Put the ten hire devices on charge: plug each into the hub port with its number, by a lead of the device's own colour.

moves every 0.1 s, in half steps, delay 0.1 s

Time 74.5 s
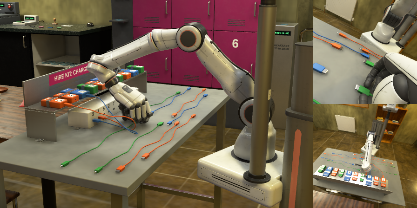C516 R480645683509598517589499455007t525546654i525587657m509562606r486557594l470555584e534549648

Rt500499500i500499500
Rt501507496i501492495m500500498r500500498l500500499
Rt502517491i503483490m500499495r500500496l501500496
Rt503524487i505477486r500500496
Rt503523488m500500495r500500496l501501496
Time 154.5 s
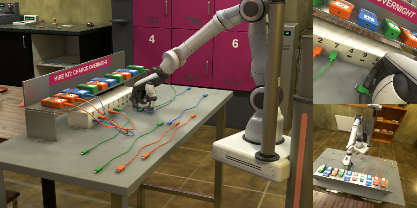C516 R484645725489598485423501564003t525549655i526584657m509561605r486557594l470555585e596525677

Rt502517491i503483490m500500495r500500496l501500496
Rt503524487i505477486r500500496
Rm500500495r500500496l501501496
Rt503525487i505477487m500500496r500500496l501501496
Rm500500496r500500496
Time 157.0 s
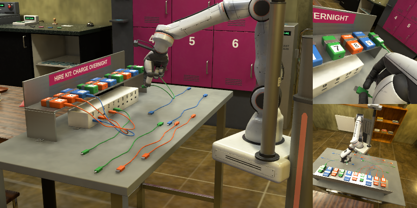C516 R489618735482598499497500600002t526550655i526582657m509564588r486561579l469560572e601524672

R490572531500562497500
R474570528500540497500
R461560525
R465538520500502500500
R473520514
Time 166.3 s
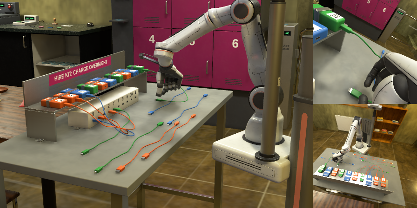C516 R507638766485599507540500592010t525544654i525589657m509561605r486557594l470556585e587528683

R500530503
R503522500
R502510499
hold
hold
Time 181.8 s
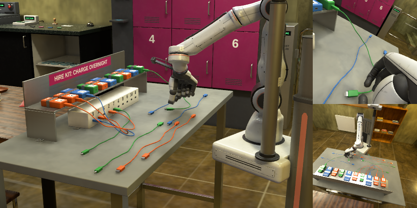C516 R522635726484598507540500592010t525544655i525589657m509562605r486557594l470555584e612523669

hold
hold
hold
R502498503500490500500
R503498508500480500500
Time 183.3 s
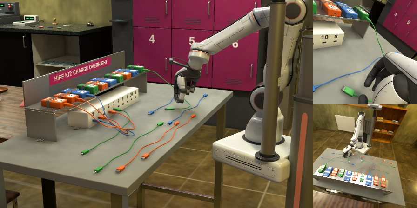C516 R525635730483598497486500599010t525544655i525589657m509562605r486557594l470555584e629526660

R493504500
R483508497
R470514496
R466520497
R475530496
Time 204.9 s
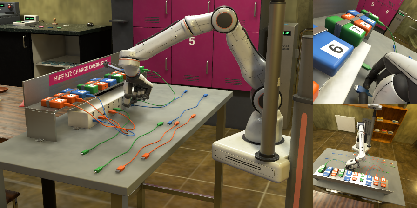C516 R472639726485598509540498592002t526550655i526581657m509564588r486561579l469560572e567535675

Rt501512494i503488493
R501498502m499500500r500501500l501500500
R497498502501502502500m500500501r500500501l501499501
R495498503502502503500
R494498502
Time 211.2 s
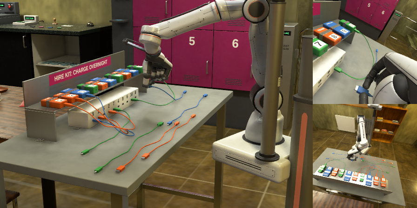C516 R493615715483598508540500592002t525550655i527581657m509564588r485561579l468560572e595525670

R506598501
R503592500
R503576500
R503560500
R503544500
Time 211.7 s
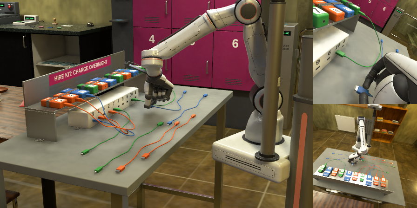C516 R494639715484598508540499592002t525550655i527581657m509564589r485561579l468560572e587526671

R503530500
R503512500
hold
hold
Rt503519490i503482489
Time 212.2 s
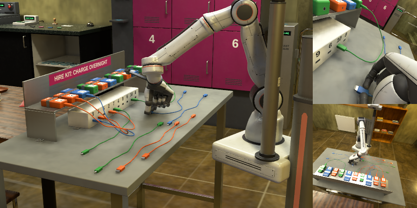C516 R495644715484598508540499592002t525550655i527581657m509564589r485561579l468560572e584527671

Rt501507497i501493497
Rt500499500i499500500l500500501
Rt500498500i497502500l500500501
Rt501498500i499502500l501500500
Rt501498500i499502500l501500500
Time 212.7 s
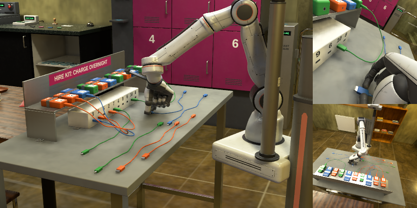C516 R494644715484598508540499592004t524548655i527583658m509564589r485561579l468560572e584527671

Rt501494500i499507499m500499503r500499502l501499501
Rt500495500i498506499m500499508l501497506
Rt499498500m500497510r501497509l501498505
Ri499500500m500498510r500498505l502498508
Rm499500508r500498509l501500505
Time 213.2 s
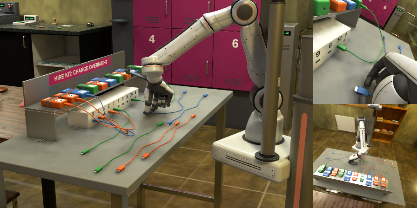C516 R494644715484598508540499592011t525543655i525590657m509561598r486559585l468557577e584527671

Rt500501500m499501506r500499507
Rr500499506l500500502
Rl501500502
hold
Rl501499501
Rl500499501
R503496500
R503486500
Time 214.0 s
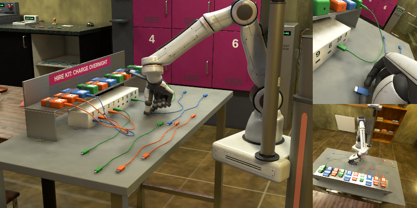C516 R494644715484598508540499592010t524544655i525589657m509561605r486557594l469556584e584527671

R506472498l501500501
R517458493
R529454489
R532468487
R528486488
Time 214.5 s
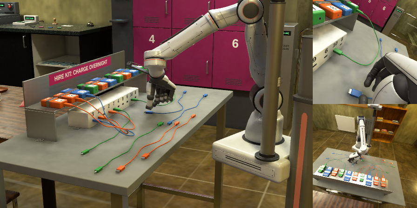C516 R498637714484598508540500592010t524544655i525589657m509561605r486557594l470556585e591525670

R517496493
hold
hold
hold
hold
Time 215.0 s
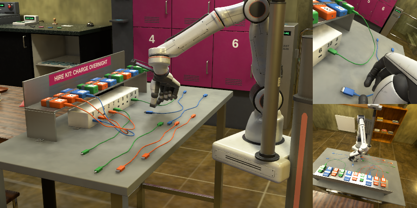C516 R501635712484598508540499592010t524544655i525589657m509561605r486557594l470556585e595525670

R495502503500494500500
R486506508500488500500
R475514513500484500500
R470520516500482500500
R478528513500484500500
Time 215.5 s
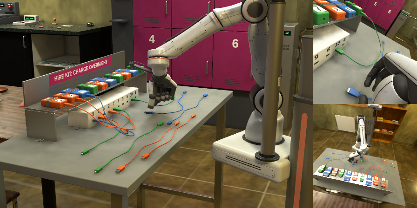C516 R498636714484598506533499595010t524544655i525589657m509561605r486557594l470556585e593525670

R487534506501490502500
R497530502
R500522500
R503510500
R503502500
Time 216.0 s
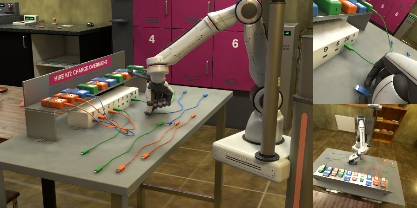C516 R494645715483598505525499597010t524544654i525589657m509561605r486557594l470556585e588526671

hold
hold
Rt500504500i500495500
R501498502
Rt500504500i500495500
Rt500503500i501495500
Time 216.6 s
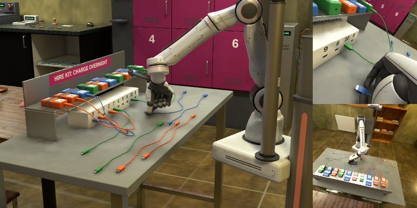C516 R494645715483598505525499597005t525548655i525586657m509561605r486557594l470556585e588526671

R503498500i501495500
Rt500502498i500496497
R503498500t501512493i502487492m500500497r500501497l500500497
R503488500t503522488i504480487m500500495r500500496l501500496
R503472500t503524488i505478487r500500496l501501496
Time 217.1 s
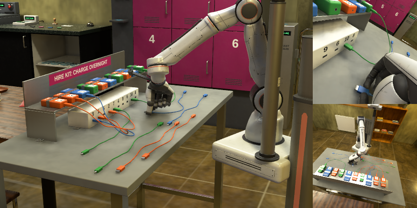C516 R494644715483598505525499597001t525549653i526582656m509562603r486557592l470556583e588526671

R500450500t503524488i505476486m500500495r500500496l501501496
R500432500m500500496r500500496
R503410500t503525487m500500496r500501496l501501497
R501396502m500500496r500501496l500501497
R493388505499504498500m500500496r500501496l500501497
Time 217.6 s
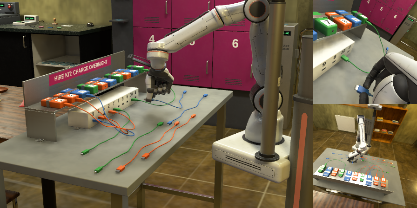C516 R494627715483598505525499597001t525550654i526582657m509562596r486558586l470557577e596524670

R481404508499508498500m500500496r500501496l500501497
R464482515500514500500m500501496r500501497l500501497
R451566520500518500500
R444606525500516500500m500502498r499502498
R446598524500512500500
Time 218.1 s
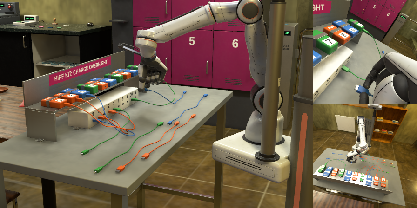C516 R485622719484599506536500593001t525550654i526582657m509563590r486559581l469559573e589526671

R450578523
R455556522
R464534518
R475518513
R487506506
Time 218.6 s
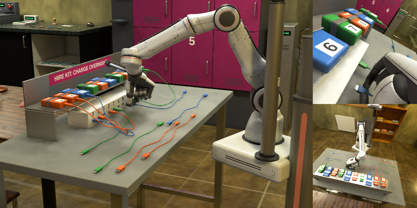C516 R474638724485599507539499592002t525550654i526582657m509564589r485560580l469559573e569534674

hold
hold
hold
hold
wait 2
R495496503501506502500
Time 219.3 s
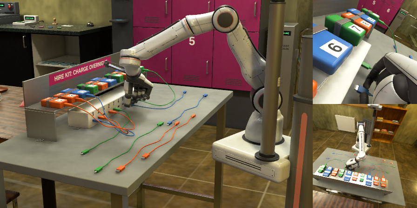C516 R472639725484599507539500592002t525550654i526582657m509564589r485560580l469559573e568535675

R487496506503512500500
R489498505
R492498503500502500500
R495496503
R495498503
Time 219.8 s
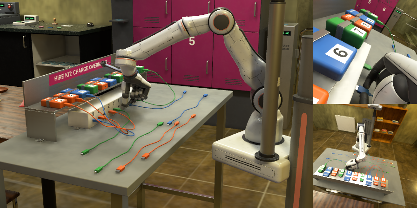C516 R470639726485598509544498590002t525550654i526582657m509564589r485560580l469559573e564537675

R495498503501502502500
R495498503
hold
hold
hold
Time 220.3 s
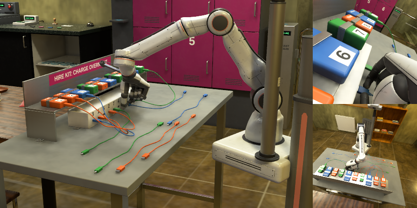C516 R468639726484598509545499589002t523550654i526582657m509564589r485560580l469559573e563538675

hold
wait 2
R496498501500504503500
R494498502501506504500
R492498503501506504500
R492498503501506504500
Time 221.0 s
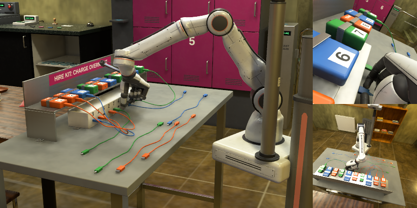C516 R468639727483598510548499588002t523550654i526583657m509564589r485560580l469559573e562538675

R490498503501506502500t507524487r500501499
R488498504501506502500
R486498505501506504500
R489498505501506504500
R492498503
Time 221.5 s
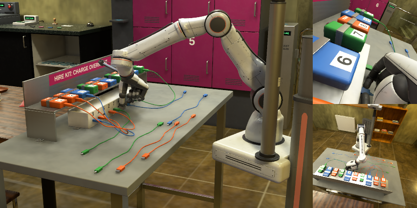C516 R466639727481597512553500585002t522550654i526583657m509564589r486561580l469559573e560539676

hold
R492498503500500500500
hold
hold
R491498504
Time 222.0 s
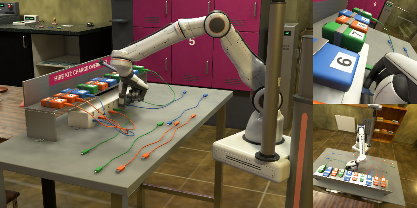C516 R466639727480597513555500583001t521551654i526583657m509564589r486561580l469559573e560540675

R487498506501500502500
Rt506524487i505475484
hold
hold
R497498502t504512495i502487493
R500498500t501500500i500499500
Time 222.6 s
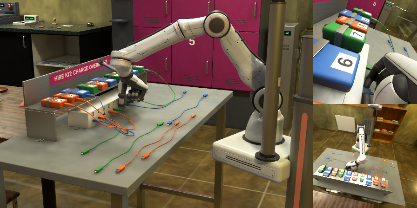C516 R465639727480597514556500583000t520552653i526582657m509564589r486561580l469559573e559540676

R502498499t500499500i500501500
Rt500498500i500501500
Rt501498500i500501500
Rt501497500i500502500
Rt500497500i499503500
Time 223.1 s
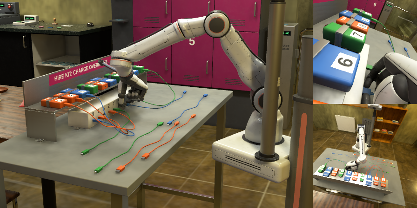C516 R465639727480597514555500583004t520549653i525585657m509564589r486561580l469559573e560539675

Rt500498500i500503499
R503494500i500502499m500499502r500499502l500499502
R506482498499500498500t502499501i500502500m500499508r500496504l501498505
R514466495497502500500t503498501m500497511r500497509l500498504
R532452483495508496500m500498510r500499506l501498508
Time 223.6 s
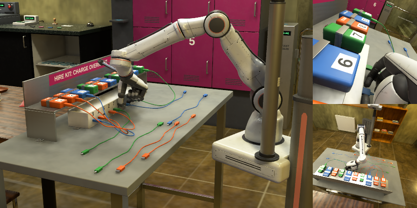C516 R466638727481597513555500583008t521546653i525589657m509563592r486559582l469558575e560539675

R551444464494518492500t502499501m500500508r500500504
R561446437495536493500m500500503r500500503l501499506
R566456417497554495500m500501503r500500503
R565466405499562496500i500499499r500500503
R563470402500566497500r500500503
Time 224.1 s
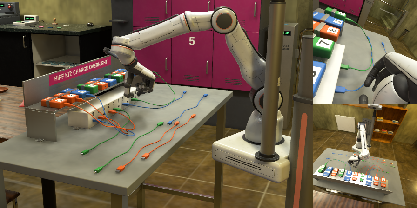C516 R477625717486598513571501571010t524544655i525590657m509561603r486557590l469555583e566535672

R561472396499566498500
R557474396498564497500m500500501r500500502
R555478395496564498500
R552486397494564499500
R545512404494562499500
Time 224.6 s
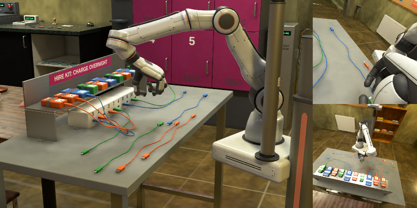C516 R493617690496598519598501519010t524544655i525589656m509562605r486557593l470555584e566535668

R533542415496556498500
R519566437496546498500
R508574460496534498500
R504564478496522498500
R500546490497512500500
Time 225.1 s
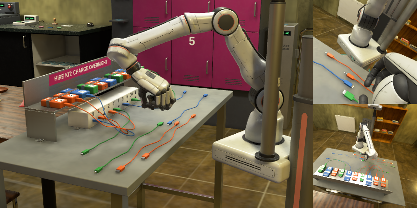C516 R502628667506598519594500467010t524544655i525589656m509562605r486557594l470555584e564537666

R500522497
R502506499
hold
hold
R504502509
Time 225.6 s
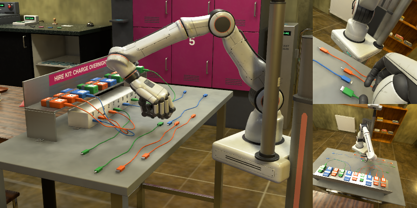C516 R502634665508598517593499462010t524544655i525589656m509562605r486557594l470555584e562538667

R508506519
R511512529498502501500
R513518535
R511526529500502500500
R508532519
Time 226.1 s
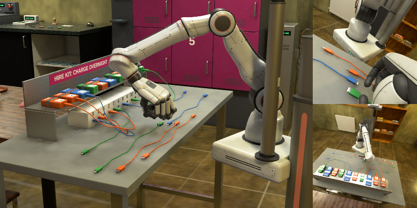C516 R503637670507598516592499461010t524544655i525589656m509562605r486557594l470555584e563537669

R503530508
R502522503
R503510500
R503502500
hold
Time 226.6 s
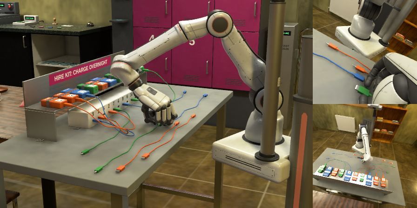C516 R504644673508598517592499461010t524544655i525589656m509562605r486557594l470555584e561539670

hold
Rt500505500i500495501
hold
Ri500495500
Rt501503500i501494500
Rt500498499i500498499
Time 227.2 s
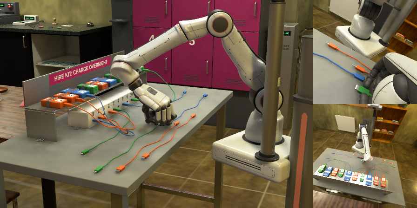C516 R504644673508598517592499461003t524549655i525585657m509562605r486557594l470555584e561539670

Rt501507496i502491495m500500498r500500498l501500499
Rt502518491i503483489m500499495r500500496l501501496
Rt504525487i505477486r500500496
Rm500500495r500500496l501501496
Rt503525487i505476486m500500495r500500496l501501497
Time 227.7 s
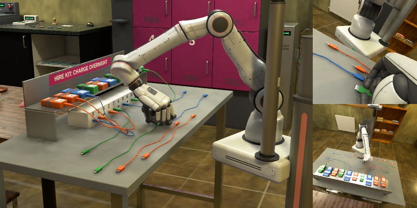C516 R504644673508598517592499461001t525550654i526582656m509561601r486557590l470556581e561539670

Rr500500496l501501497
Rm500500496r500501496l500501497
Rm500500496r500501496l500500497
R503492500m500500496r500501496l500501497
R503478500500498500500m500501496r499501496l500501497
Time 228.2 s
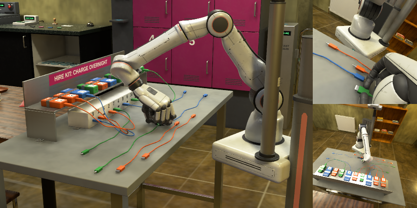C516 R504644673508598517592499461000t524550654i526582657m509561594r486558584l470558576e561539670

R502460499500496500500
R503438498500492500500m500502498r499502498l500501498
R502416499498484501500
R502398499500474503500
R495402513501462502500m500501499r500502499
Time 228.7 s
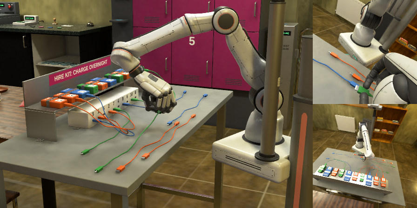C516 R504628673505599516595500470002t524550654i526582657m509563590r486560580l469559572e566535669

R483422534503448500500
R470460555504438502500
R462494571504434502500
R456516580506432501500
R450524582506430501500
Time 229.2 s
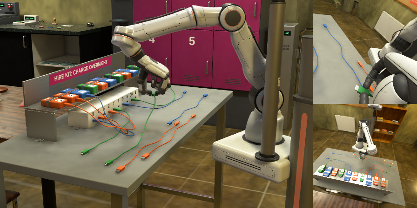C516 R497616686493599515597503522002t524550654i526582657m509564589r486561579l469559572e571532667

R444526581506430501500
R436530579504430499500
R431536576503432498500
R432544570504434499500
R440552557506442501500
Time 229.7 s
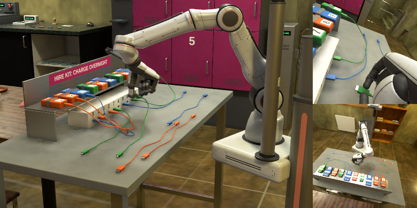C516 R479625707487599510565501576002t524550654i526582657m509564589r486561579l469559572e570533669

R454556535504456502500
R465548520502472503500
R473532514502486503500
R483514510502494503500
R493504505
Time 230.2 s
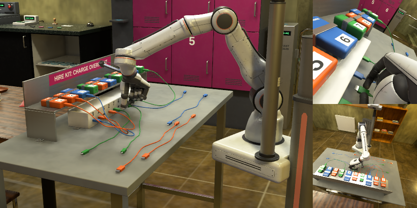C516 R468637715485599507540499592002t524550654i526582657m509564589r486561579l469559572e566536671

hold
hold
R491500504496504498500
R481502508493508493500
R484502509
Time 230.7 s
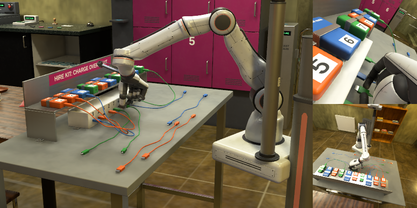C516 R466637715486599506541500591002t524550654i526582657m509564589r486561579l469559572e564537672

R493500505
R495500503
R495500503500500503500
R495502503501500509500
R494502502504500512500
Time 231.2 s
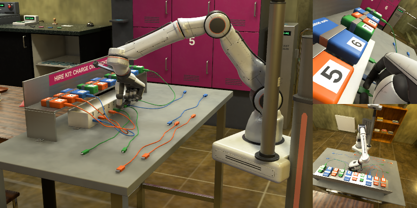C516 R464638717487599505543501590002t524550654i526582657m509564589r486561579l469559572e559540673

R496502501
hold
Rt506525486
hold
hold
R498502501506500498500
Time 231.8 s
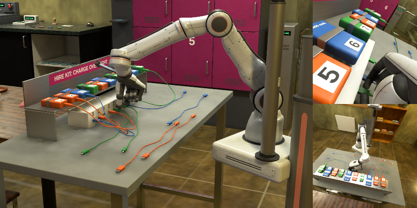C516 R463638717483598507543501590002t523550654i526582657m509564589r486561579l469559572e561539673

R497502500510502497500
R497502500509502499500
R497502502502500499500
R498504504489500505500
R499502506480500509500
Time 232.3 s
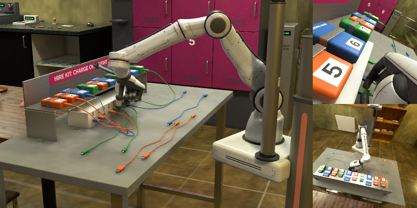C516 R463638717484598512544496590002t523550654i526582657m509564589r486561579l469559572e559540672

R498502504486500508500
R497504502
R496506501503498498500
R496506501508498497500
R496504501506500498500
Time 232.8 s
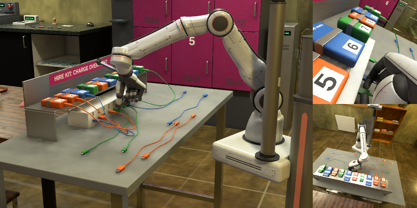C516 R463638717481598505544504590002t523550654i526582657m509564589r486561579l469559572e562538673

hold
hold
R498502501t505519490i504481489
R502500499t501507497i501493497
R500500500t499499500i498500500
